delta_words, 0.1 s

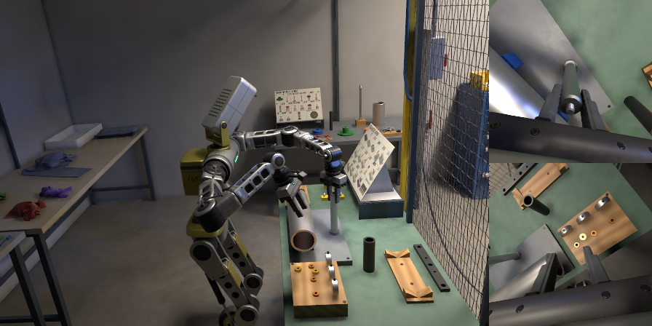R 140 679 1282, 41 91 -5, -43 14 -89, 40. L 315 799 1585, 1 100 0, 60 0 -80, 30. Base. Camera 1775, -3 35 94, 100 10 0

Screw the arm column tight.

R left 1 L left 1 away 1 cw 28 close 13 B500500500
